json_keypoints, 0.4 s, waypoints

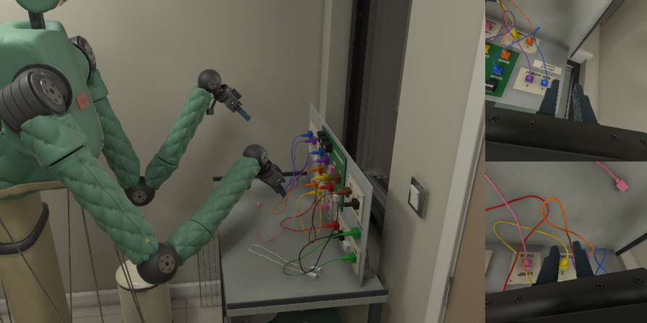R 779 76 116, 47 27 -84, -49 87 0, 23. L 681 302 336, 65 14 -74, -21 98 0, 24. Base. Camera 501 -1434 983, 8 90 -44, 99 -10 -2
{"right": {"points": [722.3, 44.3, 217.1, 789.8, 57.7, 116.5, 768.7, 94.7, 116.3]}, "left": {"points": [602.7, 285.0, 425.6, 676.5, 323.3, 336.3, 685.8, 280.7, 336.4]}, "base": [0.0, 0.0, 0.000]}

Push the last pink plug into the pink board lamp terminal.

{"right": {"points": [684.9, 81.3, 207.2, 735.1, 128.6, 106.7, 697.7, 148.9, 106.7]}, "left": {"points": [603.4, 284.9, 425.4, 677.1, 323.2, 336.1, 686.4, 280.6, 336.2]}, "base": [0.1, 0.0, 0.000]}
